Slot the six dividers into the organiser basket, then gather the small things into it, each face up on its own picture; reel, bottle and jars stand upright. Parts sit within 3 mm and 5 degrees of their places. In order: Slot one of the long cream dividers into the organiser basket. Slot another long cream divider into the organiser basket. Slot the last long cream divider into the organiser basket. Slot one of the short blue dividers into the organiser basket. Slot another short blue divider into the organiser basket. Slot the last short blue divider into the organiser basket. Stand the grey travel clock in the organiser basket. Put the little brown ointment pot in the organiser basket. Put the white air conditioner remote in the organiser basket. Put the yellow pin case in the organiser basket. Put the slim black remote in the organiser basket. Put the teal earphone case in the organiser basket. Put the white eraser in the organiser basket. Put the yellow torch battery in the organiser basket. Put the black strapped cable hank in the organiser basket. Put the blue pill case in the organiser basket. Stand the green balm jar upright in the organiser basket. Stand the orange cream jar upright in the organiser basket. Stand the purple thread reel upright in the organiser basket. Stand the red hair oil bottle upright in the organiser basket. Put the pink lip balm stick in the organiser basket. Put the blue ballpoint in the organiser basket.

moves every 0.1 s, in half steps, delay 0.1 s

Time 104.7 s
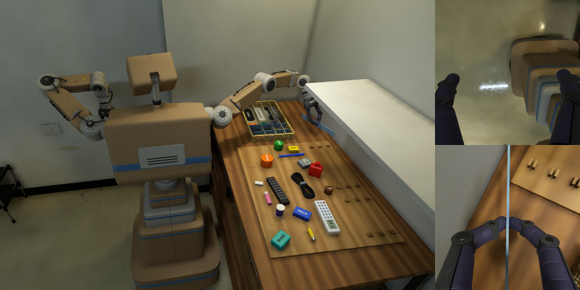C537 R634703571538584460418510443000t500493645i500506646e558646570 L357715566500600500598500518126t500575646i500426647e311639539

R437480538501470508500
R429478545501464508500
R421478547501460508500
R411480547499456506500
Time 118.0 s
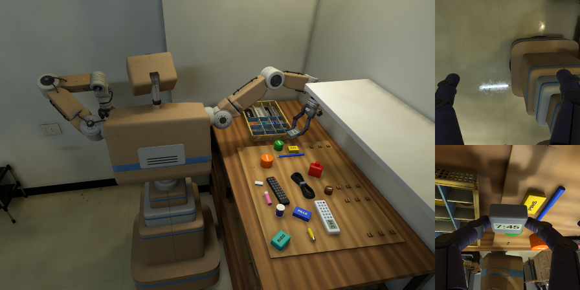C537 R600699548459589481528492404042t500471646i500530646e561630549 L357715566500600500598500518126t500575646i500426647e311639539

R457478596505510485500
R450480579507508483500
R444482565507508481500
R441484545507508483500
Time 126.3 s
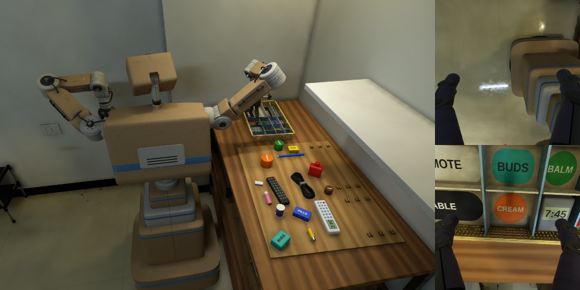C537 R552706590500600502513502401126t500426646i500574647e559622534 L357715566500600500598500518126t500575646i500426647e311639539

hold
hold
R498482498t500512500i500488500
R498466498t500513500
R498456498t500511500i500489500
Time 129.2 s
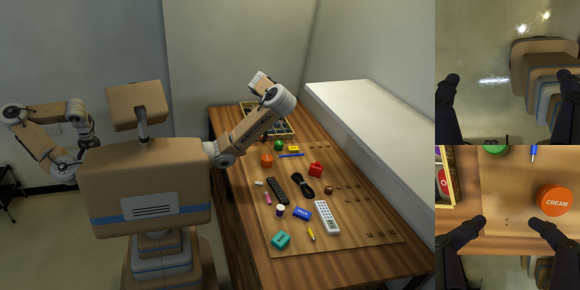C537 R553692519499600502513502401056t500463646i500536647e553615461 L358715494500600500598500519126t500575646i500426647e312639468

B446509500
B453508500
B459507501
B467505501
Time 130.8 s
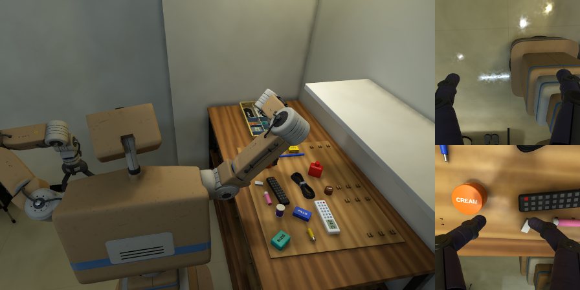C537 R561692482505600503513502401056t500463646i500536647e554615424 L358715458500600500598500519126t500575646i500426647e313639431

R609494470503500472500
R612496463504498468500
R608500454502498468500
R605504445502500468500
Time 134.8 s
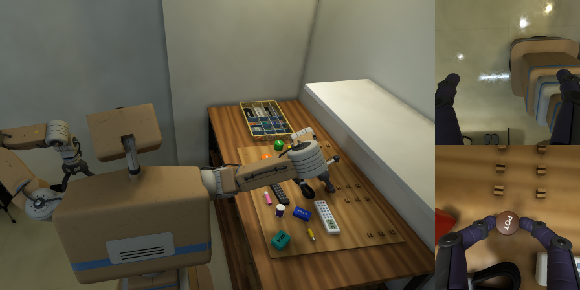C537 R617707457556582509516500401028t500478646i500522647e564628403 L358715458500600500598500519126t500575646i500426647e313639431

R480436521495486495500
R470440533493478493500
R457448547488470490500e491484519
R447454560484462487500e499492526
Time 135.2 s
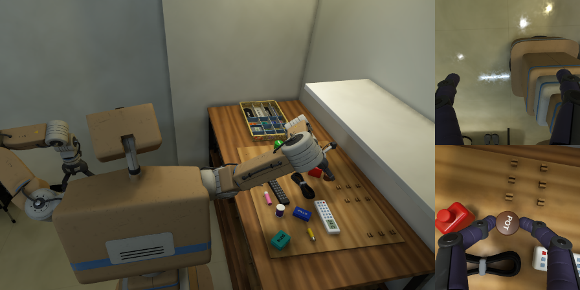C537 R613694462558580512527495404028t500478646i500522646e559622404 L358715458500600500598500519126t500575646i500426647e313639431

R441464569480456484500
R434474576479452482500
R430482585477448482500
R436488590476448484500
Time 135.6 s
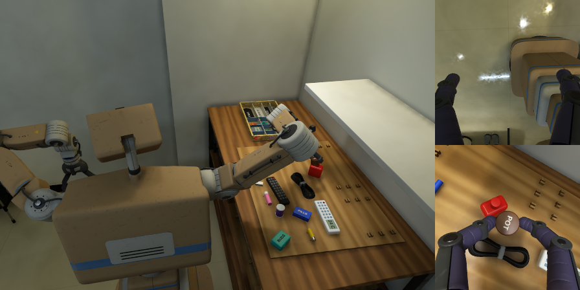C537 R600687478562575520554477419028t500478646i500522646e557618413 L358715458500600500598500519126t500575646i500426647e313639431

R440494601478448488500e491492576
R449500609479450494500e503510578
R464506612483454503500
R476510616488456510500
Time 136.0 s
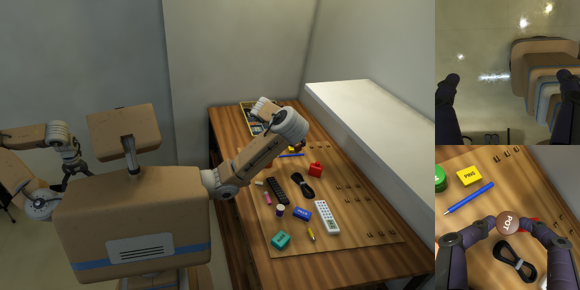C537 R588685497561574530574460446028t500478646i500522646e554616429 L358715458500600500598500519126t500575646i500426647e313639431

R489514610495462515500
R499516601501466520500
R508518593504470525500
R515518586506472525500
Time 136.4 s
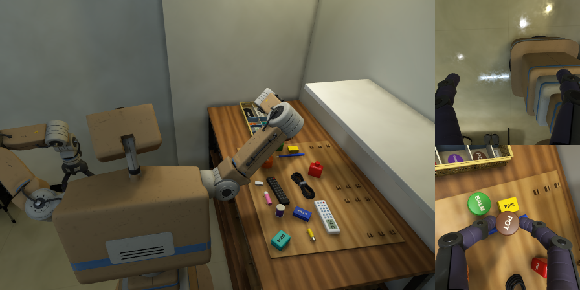C537 R582690525541582540591466478028t500478646i500522646e555621443 L358715458500600500598500519126t500575646i500426647e313639431

R516516580508474526500
R514516573510476524500
R515516568511478520500
R515514564511480518500
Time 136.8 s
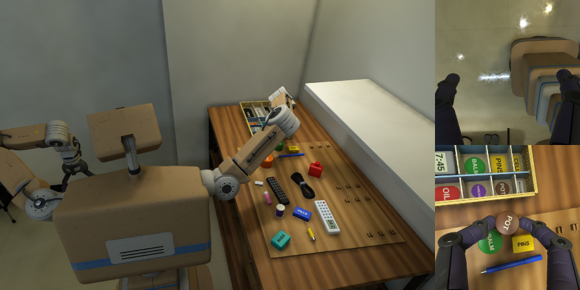C537 R584695543515586548599485496028t500478646i500522646e556630455 L358715458500600500598500519126t500575646i500426647e313639431

R513510555509484516500
R511508542510486514500
R507504532508490510500
R505504519507494505500
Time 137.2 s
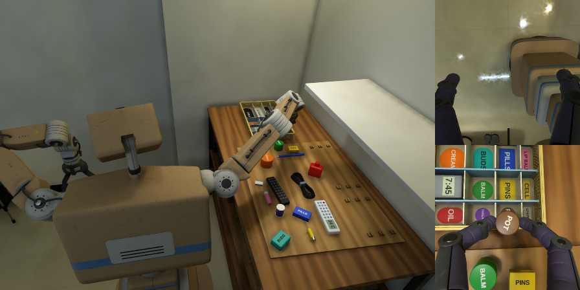C537 R586699556497584554600497509028t500478646i500522646e554641467 L358715458500600500598500519126t500575646i500426647e313639431

R500506510504496503500e500524514
R501510504502498502500e501516506
Re501510504
hold
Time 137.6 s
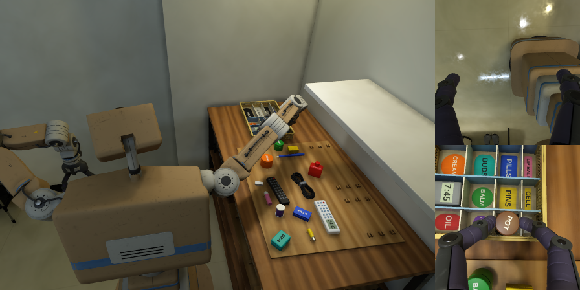C537 R586701560493583555599500512028t500478646i500522646e553647470 L358715458500600500598500519126t500575646i500426647e313639431

hold
R497496495
hold
R496502497t500508497i500489497
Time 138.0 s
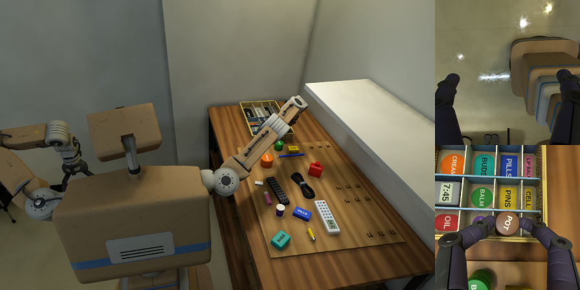C537 R586701560493583556599501512028t500478646i500522646e554647470 L358715458500600500598500519126t500575646i500426647e313639431

R496514499502500498500t500507498i500491498
R496524499t500506498i500493498
R496526497t500505499
R499522496i500494499
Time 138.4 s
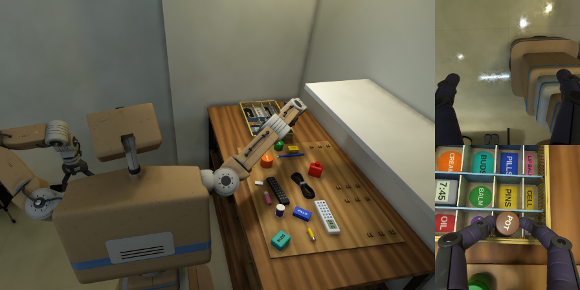C537 R586705560493582556599500512028t500478646i500522647e554647470 L358715458500600500598500519126t500575646i500426647e313639431

R499512496t500504499
R496504497i500495499
R496498497
Rt500503499
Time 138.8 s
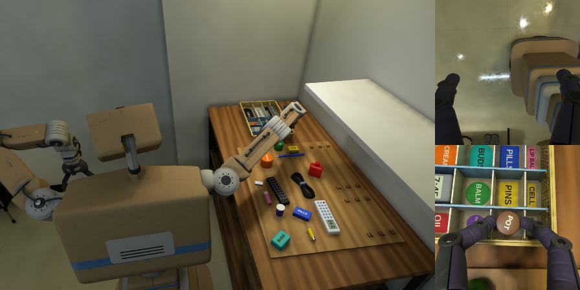C537 R586709560493582557599500512029t500478646i500523647e555649470 L358715458500600500598500519126t500575646i500426647e313639431

hold
hold
Rt500501499i500497499
Rt500501500i500500501
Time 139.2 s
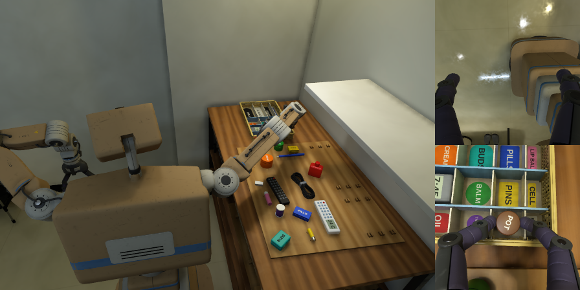C537 R586709560493582556599500512029t500478646i500523647e555649470 L358715458500600500598500519126t500575646i500426647e313639431

Rt500498500i500502500
Rt500496501i500504500
Rt500495500i500505499
hold
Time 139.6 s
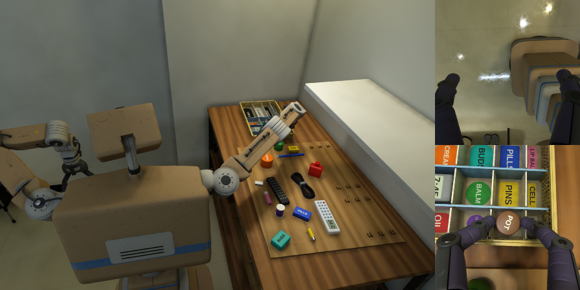C537 R586709560493582556599500512033t500475646i500525647e555649470 L358715458500600500598500519126t500575646i500426647e313639431

Ri500505500
R499496496i500505501
R499492496i500505501
R499484496i500506501
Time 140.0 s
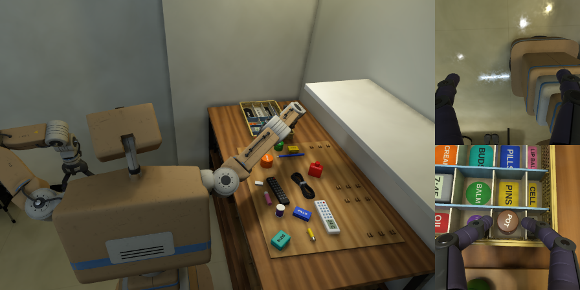C537 R586709560493582556599500512037t500472646i500526646e555649470 L358715458500600500598500519126t500575646i500426647e313639431

R498482498i500504501
R496488497i500499500
Ri500497499
hold
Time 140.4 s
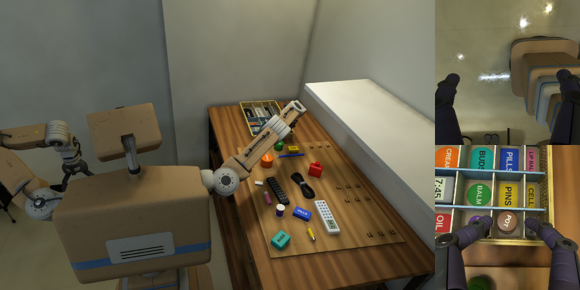C537 R586707560493582556599500512042t500472646i500531647e555648470 L358715458500600500598500519126t500575646i500426647e313639431

hold
Ri500499500
Ri500499500
R497496495
hold
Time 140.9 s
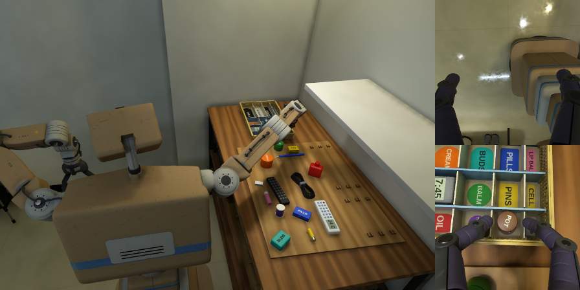C537 R586707560493582556599500512039t500472646i500528647e555648470 L358715458500600500598500519126t500575646i500426647e313639431

hold
hold
R497492495
R497490495
hold
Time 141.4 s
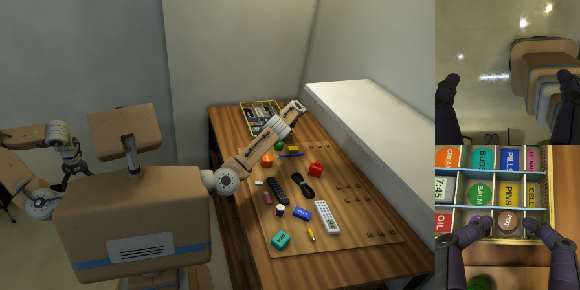C537 R586707560493582556599500512039t500472646i500528647e555648469 L358715458500600500598500519126t500575646i500426647e313639431

hold
hold
R498484498t500487500i500512500
R497472495t500475500i500524500
R497470495t500464500i500534500
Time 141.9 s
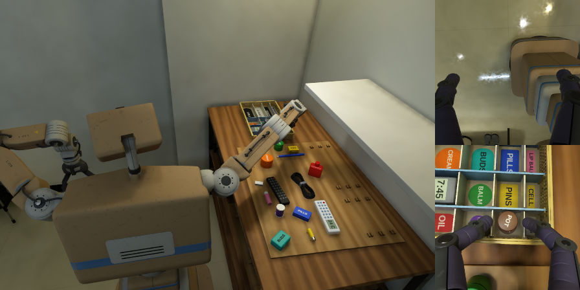C537 R586705560493582556599500512042t500470646i500529647e555647469 L358715458500600500598500519126t500575646i500426647e313639431

R497474495t500464500i500534501
R496484497t500478500i500523500
Rt500491500i500515499
R498494498t500496499i500506499
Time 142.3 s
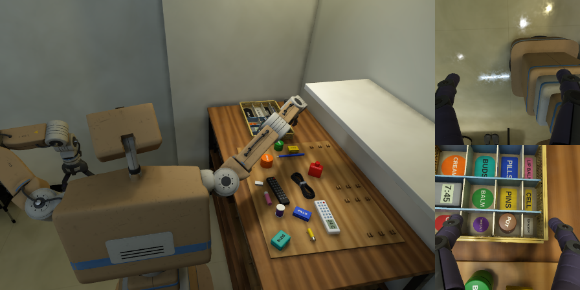C537 R586701560493582556599500512123t500428647i500568648e554645469 L358715458500600500598500519126t500575646i500426647e313639431

hold
R497496495t500498500
hold
Rt500501500
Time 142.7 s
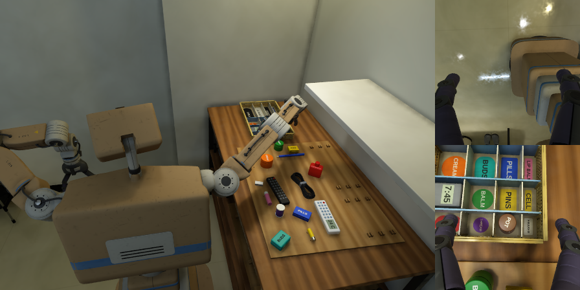C537 R586701560493582556599500512126t500424646i500574647e554645469 L358715458500600500598500519126t500575646i500426647e313639431

hold
B503500500
B509500500
B517500500
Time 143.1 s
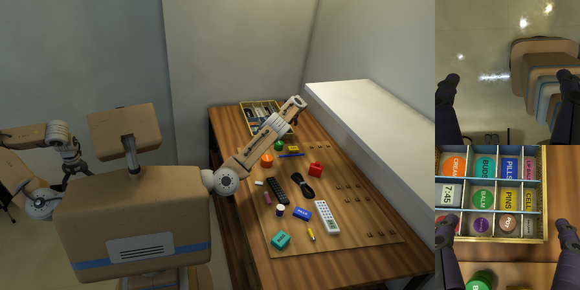C537 R586701561493582557599500512126t500425646i500574647e554645470 L358715459500600500598500519126t500575646i500426647e313639431

B523500500
B529500500
B535500500
B539500500
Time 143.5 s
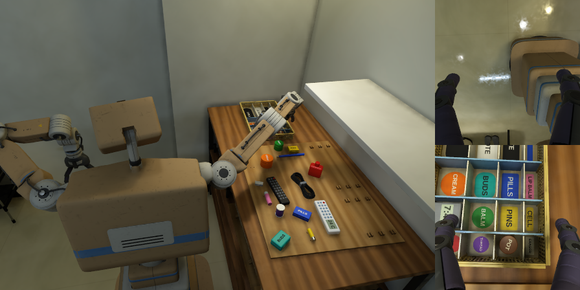C537 R584701572493582556599500512126t500425646i500574647e552646479 L356715470500600500598500519126t500575646i500426647e311639441

B542500500
B544499500
B545499500
B545500500
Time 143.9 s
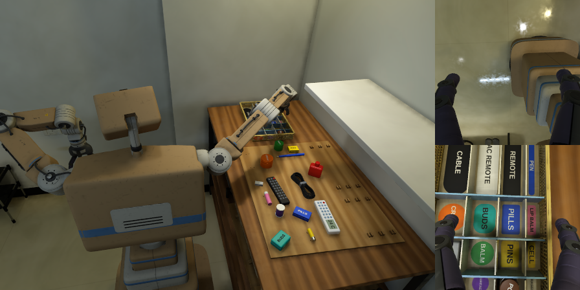C537 R580701590493582556599500512126t500425646i500574647e549645497 L353715488500600500598500519126t500575646i500426647e308639459

B544500500
B542500500
B538500500
B535500500
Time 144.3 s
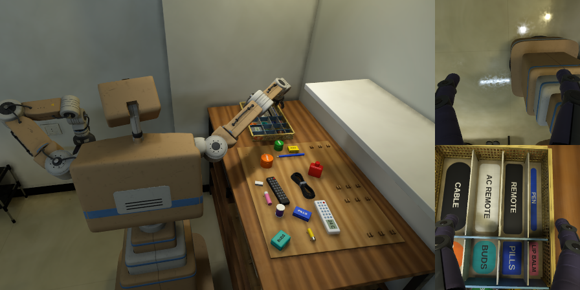C537 R577701609493582556599500512126t500425646i500574647e545645516 L349715507500600500598500519126t500575646i500426647e305639477

B531500500
B524500500
B517500500
B510500500
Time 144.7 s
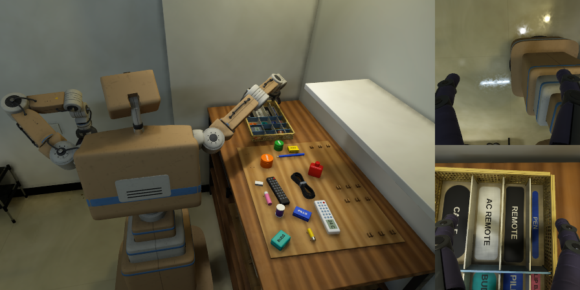C537 R575701621493582556599500512126t500425646i500574647e543645529 L347715519500600500598500519126t500575646i500426647e302639491

hold
hold
hold
hold
